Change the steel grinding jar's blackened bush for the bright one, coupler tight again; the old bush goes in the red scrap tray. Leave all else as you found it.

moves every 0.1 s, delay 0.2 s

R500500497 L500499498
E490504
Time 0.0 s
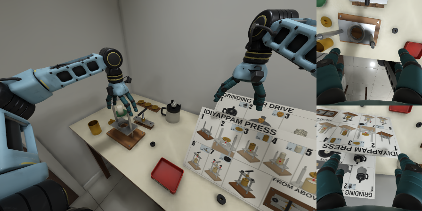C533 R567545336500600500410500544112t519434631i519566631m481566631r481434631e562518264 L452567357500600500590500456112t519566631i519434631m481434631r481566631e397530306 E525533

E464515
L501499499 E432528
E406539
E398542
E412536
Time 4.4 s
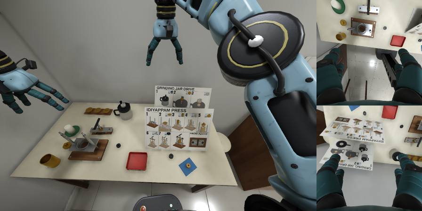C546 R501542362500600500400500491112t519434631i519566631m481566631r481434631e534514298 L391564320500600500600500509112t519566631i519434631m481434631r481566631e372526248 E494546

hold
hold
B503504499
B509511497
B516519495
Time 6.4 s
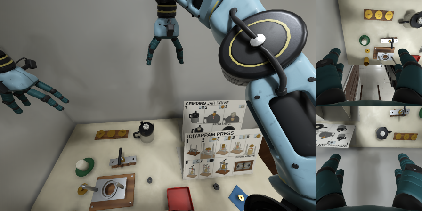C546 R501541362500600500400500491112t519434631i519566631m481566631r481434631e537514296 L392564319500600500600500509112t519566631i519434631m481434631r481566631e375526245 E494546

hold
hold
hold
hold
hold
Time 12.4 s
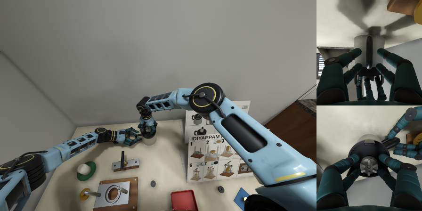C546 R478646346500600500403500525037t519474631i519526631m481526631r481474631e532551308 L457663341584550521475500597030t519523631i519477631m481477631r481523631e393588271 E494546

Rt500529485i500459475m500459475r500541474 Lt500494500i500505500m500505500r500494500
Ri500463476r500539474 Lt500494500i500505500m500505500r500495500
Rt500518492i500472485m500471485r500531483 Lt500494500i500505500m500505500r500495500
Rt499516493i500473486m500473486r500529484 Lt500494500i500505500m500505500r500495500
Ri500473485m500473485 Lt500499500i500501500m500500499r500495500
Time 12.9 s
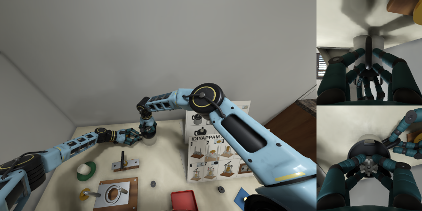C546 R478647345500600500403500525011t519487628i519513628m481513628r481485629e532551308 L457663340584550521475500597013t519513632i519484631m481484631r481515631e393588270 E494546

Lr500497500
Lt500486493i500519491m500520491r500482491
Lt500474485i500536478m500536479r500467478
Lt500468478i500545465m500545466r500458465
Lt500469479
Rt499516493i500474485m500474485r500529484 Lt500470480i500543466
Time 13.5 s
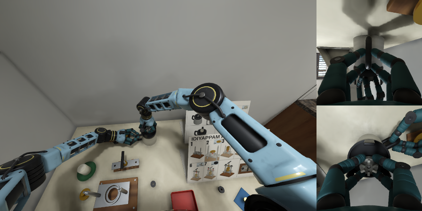C546 R478647345500600500403500525011t519486629i519513629m481514629r481485629e532551308 L457663340584550521475500597007t519510631i519487631m481487630r481510631e393588270 E494546

Lm500543467
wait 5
R501498498
hold
hold
R501498499500485500500
R501498499500470500500e504509501
R501499499500451500500
R502499499500439501500t499517493i501472484m501472484r501530483
R502499498500431501500t499519491i501469481m501469481r501534480
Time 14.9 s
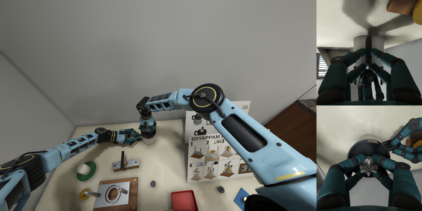C546 R478647345500600500400500506011t519486629i519513629m481514629r481485629e533552308 L457663340584550521476500597006t519509630i519487631m481487630r481510631e393588270 E494546

R501499498500427500500t499522489i501466477m501465477r501537476
R501499498500426500500t499523488i501465476m501465476r501538475
R501499499500425500500t499522489i501466477m501466477
R501499499500425501500t499521489i501467478m501466478r501536477
R501499499500425501500t499520490i501467479m501467479r501535478
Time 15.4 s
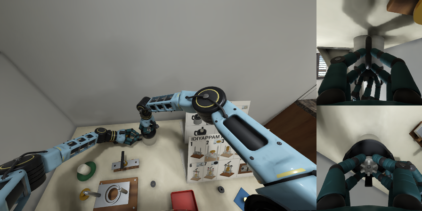C546 R478647345500600500438500421011t519486629i519513629m481513629r481485629e535555308 L457663340584550521476500597006t519509630i519487631m481487630r481510631e393588270 E494546

R501499498501426500500 Lt499471481i500543465r500459465
R501499499501426500500i501468479m501468479r501535478
R501499499500426500500t499519491i501469480m501468480r501534479
R501499499500425500500
R501499498500425501500
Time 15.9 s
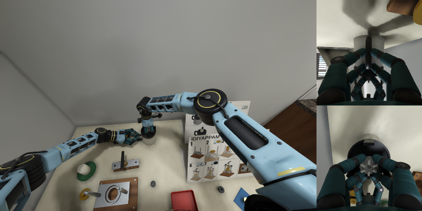C546 R478647346500600500537500407011t520486629i519513629m481513629r481485629e536557309 L457663340584550521475500597006t519509630i519487631m481487630r481510631e393588270 E494546

R501499498500425501500i501469480m501469480r501534479
R501499498500425501500i501469480m501469480r501534479
R500499498500425500500i501469480m501469480r501534479
R500499498500426500500i501469480m501469480r501534479
R500499498500426500500t498519491i501469480m501469480r501534479
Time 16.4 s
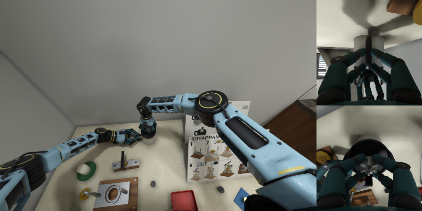C546 R478647345500600500599500485011t520486629i519513629m481513629r481485629e538559309 L457663340584550521475500597006t519509630i519488631m481487630r481510631e393588270 E494546

R501499498500426501500i501469480m501469480r501534479
R501499498500425501500i501469480m501469480r501534479
R501499499500425500500i501469480m501469480r501534479
R501499499500425500500i501469480m501469480r501534479e499501499
R501499498500425500500i501469480m501469480r501534479
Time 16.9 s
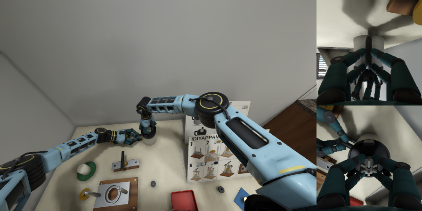C546 R478646345500600500563500578011t519486629i519513629m481513629r481485629e538560308 L457663340584550521476500597006t519509630i519488631m481487630r481510631e393588270 E494546

R501499498500425500500t499519491i501469480m501469480r501534479
R501499498500426500500i501469480m501469480r501534479
R501498499500428500500t499514494i501476487m501475487r501527486
R501498499500439500500t500505498i500491496m500491496r500510496
R501498498500453500500t500499500i500501500m500501500r500499500
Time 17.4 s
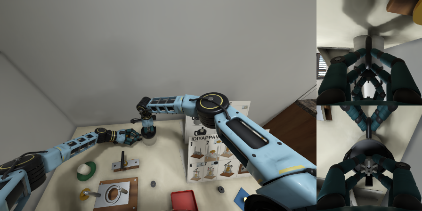C546 R478647345500600501465500594011t519486629i519513629m481513629r481485629e539561308 L457663340584550521476500597006t519509630i519488631m481487630r481510631e393588270 E494546

R501498498500471500500t500497500i500503500m500503500r500497500
Rt500495500i500504500m500504500r500496500 Lt500471482i500543464r500459464
Rt499490501i500510501m500510501r500491501
Rt499489501i500512501m500512501r500490500
Rt499493501i500508501m500510501r500493501
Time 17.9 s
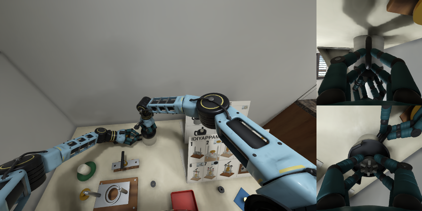C546 R478646345500600501423500564020t519481629i519518629m481518630r481480630e539561309 L457663340584550521476500597006t519509630i519488631m481487630r481510631e393588270 E494546

Rm500504501r500497501
Rt500500501i500501501
hold
R502500500
hold
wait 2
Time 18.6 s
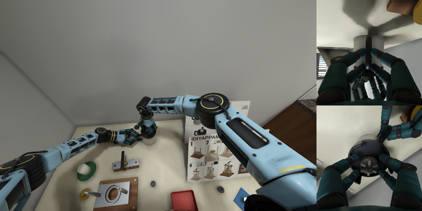C546 R478646346500600500423500563038t518473631i519527631m481528631r481473631e539561309 L457663340584550521476500597006t519509630i519488631m481487630r481510631e393588271 E494546

R501495499500514500500
R501491499500530500500
R501488499500549500500
R501489498500561500500
R501492498500569500500e497493501
R501496499500573500500e496494500
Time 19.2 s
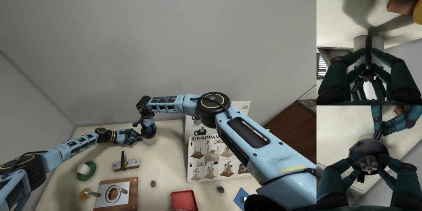C546 R478644346500600500442500581038t518473631i519527631m481527631r481473631e539560309 L457663340584550521476500597006t519509630i519488631m481487630r481510631e393588271 E494546

R501498499500574500500
R501499499500575501500 Lt499472483
R502499499501574500500
R502499499500574500500
R502499499500574500500
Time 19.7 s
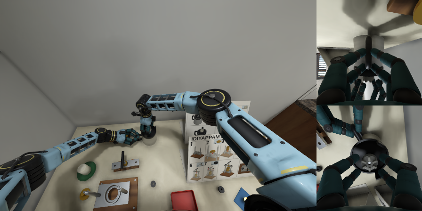C546 R478643346501600500536500593038t518473631i519527631m481527631r481473631e539558309 L457663340584550521476500597006t519509630i519488631m481487630r481510631e393588271 E494546

R501499499500575500500
R501499499500575500500
R501499499500575500500
R501499499500574500500
R501500499500574500500e496495499
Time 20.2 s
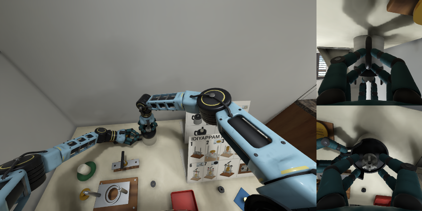C546 R478642346500600499599500516038t518473631i519527631m481527631r481473631e539557309 L457663340584550521475500597006t519509630i519488631m481487630r481510631e393588271 E494546

R501500499500574500500
R502499499500575499500
R501499499500575500500
R501499498500575500500
R501499498500574500500
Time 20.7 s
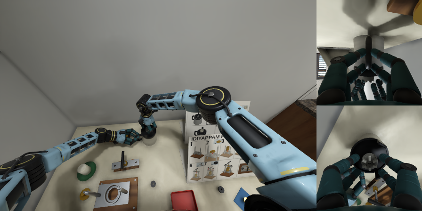C546 R478643346500600500564500423038t518473631i519527631m481527631r481473631e538555309 L457663340584550521475500597006t519509630i519488631m481487630r481510631e393588271 E494546

R502499499500574500500
R501499499500574500500
R501500499500575500500
R501502499500575500500
R502504499500575500500
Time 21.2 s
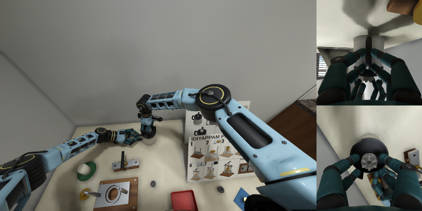C546 R478643346500600500465500406038t518473631i519527631m481527631r481473631e537553309 L457663340584550521475500597006t519509630i519488631m481487630r481510631e393588271 E494546

R502506499500574500500e490498498
R501507499500572500500t500506500i500494500m500494500r500506500
R501507499500561500500t500504499i500495499m500495499r500505499 Lt500472484r500458463
R501506499500547500500t500514496i500479493m500479493r500521493
R501504498500528501500t500505500i500495500m500495500r500505500
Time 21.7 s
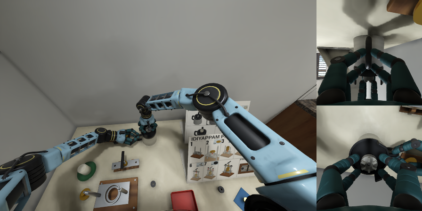C546 R478645346500600500402500482036t518474631i519526631m481526631r481474631e534552309 L457663340584551521475500597006t519509630i519488631m481487630r481510631e393588271 E494546

R502502499500514501500i500498501m500498501r500503501
Rt500505499i500493499m500493499r500509498
Rt500517492i500473487m500473487r500528486
Rt500527484i500460472m500461473r500540472
R501499499500500500500t500525486i500463474m500464475r500537474
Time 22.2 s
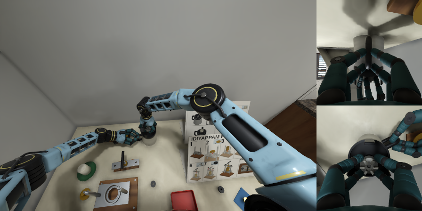C546 R478646346500600500403500524018t518482631i519517630m481517630r481483630e533552308 L457663341584551521475500597006t519510631i519488631m481487630r481510631e393588271 E494546

R501499498500492500500t500522488i500465476m500466477r500535476
R501499498500479500500m500467478r500535476
R501499498500461500500
R501500498500445500500i500465475r500536475
R501500499500434500500
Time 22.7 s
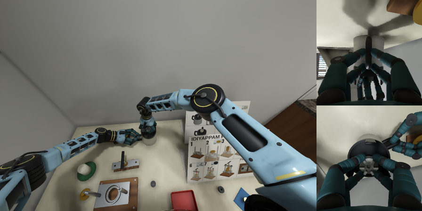C546 R478647346500600500401500517012t520486628i519514629m481513629r481486629e534553308 L457663340584551521475500597006t519510631i519488631m481487630r481510631e393588270 E494546

R501500499500429500500
R501500499500426500500
R501500499500426500500
R501500499500425500500
R501500499500425500500
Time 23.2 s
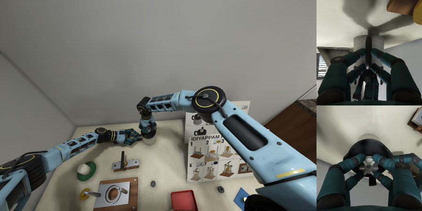C546 R478647346500600500424500435011t520486628i519514629m481513629r481486629e535555309 L457663340584551521475500597006t519510631i519488631m481487630r481510631e393588271 E494546

R501500499500425500500
R501500499501425500500
R501499499501426500500
R501500499500425500500
R501500499500425500500 Li501543463r501458462
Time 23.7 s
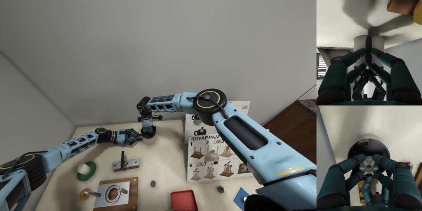C546 R478647346500600499517499402011t520486628i519514629m481513629r481486629e536557309 L457663341584551521475500597006t519509631i519488631m481487630r481510631e393589271 E494546

R501500499500425500500
R501500499500426501500
R501500499500426501500t498521489i501464474m501467478r501536474
R500500499500425501500
R500499498500425500500
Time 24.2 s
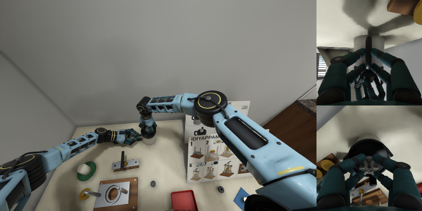C546 R478647346501600499594499465011t520486628i519514629m481513629r481486629e537559309 L457663341584551521475500597006t519509631i519488631m481487630r481510631e393589271 E494546

R500499498501425500500
R500499498500425501500e499500500
R501500499500425501500
R501500499500425501500
R500500499500425501500
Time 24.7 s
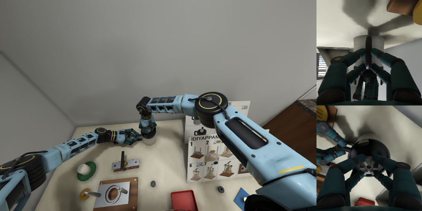C546 R478647346501600500577499563011t519486628i519514629m481513629r481486629e538560309 L457663340584550521475500597006t519510631i519488630m481487630r481510631e393588270 E494546

R500499498500425500500
R501499498500426500500i501464474m501467478r501536474
R501499498500426500500i501464474m501467478r501536474
R501499499500433500500t499511495i501480489m501482491r501521489
R501498499500445500500t500501500i500501500m500501500r500501500
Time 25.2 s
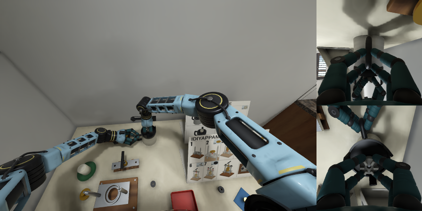C546 R478646346501600500484500599011t519486628i519514629m481513629r481486629e538560309 L457663340584551521475500597006t519510631i519488630m481487630r481510631e393588270 E494546

R501498499499462500500t500498500i500502500m500502500r500498500
Rt500496500i500503500m500503500r500496500
Rt500492500i500508500m500508500r500492500
R501499498500497501500t499489502i500510501m500511501r500490501
Ri500509501m500511501r500491501
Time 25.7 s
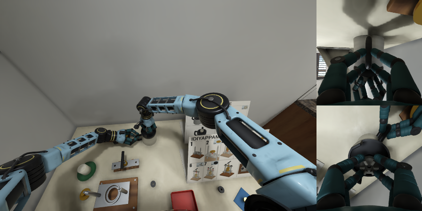C546 R478646346500600500424500565018t519483629i519517629m481516629r481483630e539561309 L457663340584550521475500597006t519510631i519488630m481487630r481510631e393588270 E494546

Rt499496502i500505501m500506501r500495501
Rt500499501i500502501m500502501
R501499499500502500500
R501495499500514500500
R501491499500530500500
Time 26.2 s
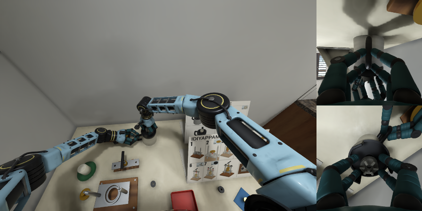C546 R478646346500600500422500563038t518473631i519527631m481527630r481473631e539561309 L457663340584551521475500597006t519510631i519488630m481487630r481510631e393588271 E494546

R501489499500548500500 Lt499473484i501543463m501542468r501458462
R501489499500561500500
R501492499500569500500e497492501
R501495499500573500500
R501498499500574500500
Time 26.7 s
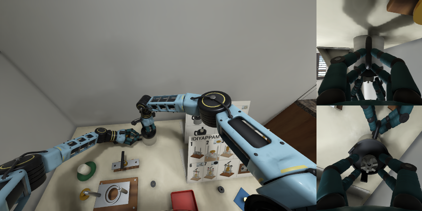C546 R478643345500600500456500590038t519473631i519527631m481527631r481473631e540559309 L457663340584551521475500597006t518510631i519488630m481487630r481510631e393588271 E494546

R502499499500575500500
R502499499500575500500
R502499499500575500500
R501499499500574500500
R501499499500574500500
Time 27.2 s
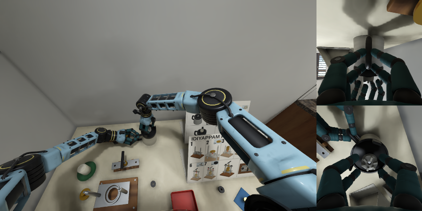C546 R478642346500600500555500584038t519473631i519527631m481527631r481473631e539557309 L457663340584551521475500597006t518510631i519488630m481487630r481510631e393588270 E494546

R501500499500574500500
R501500499500575500500
R501499499500575500500
R501499499500575500500e496494499
R502499499500575500500
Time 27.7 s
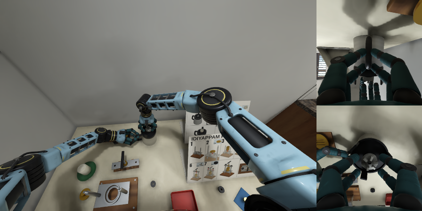C546 R478642346500600500600500495038t519473631i519527631m481527631r481473631e539556309 L457663340584551521475500597006t518510631i519488630m481487630r481510631e393588270 E494546

R501499498500574500500
R501499498500574500500
R501499499500574500500 Li501543463m501542468r501458461
R502499499500575500500
R501500499499575500500
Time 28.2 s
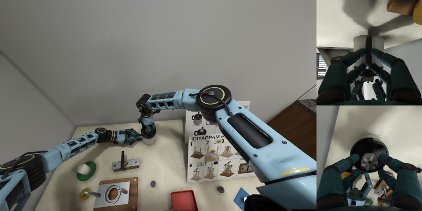C546 R478642346500600500546500411038t519473631i519527631m481527631r481473631e538554309 L457663340584551521475500597006t518510631i519488630m481487630r481510631e393588271 E494546

R501499498499575500500
R501500499500575500500
R501501499500575500500
R501504499500574500500
R502506499500574500500e490498498
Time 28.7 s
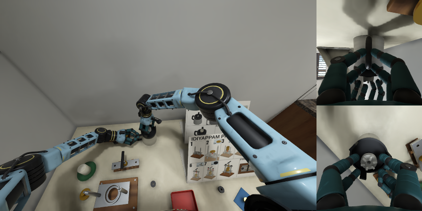C546 R478642346500600500446500416038t519473631i519527631m481527631r481473631e537552309 L457663340584551521475500597006t518510631i519488630m481487630r481510631e393588271 E494546

R501508499500572500500t500506500i500494500m500494500r500505500
R502507499500561500500t500512500i500489500m500489500r500511500
R501506499500547500500t500508500i500492500m500492500r500508500
R502504499500529500500t500508497i500487496m500487496r500513496
Rt500517492i500473487m500473487r500527488
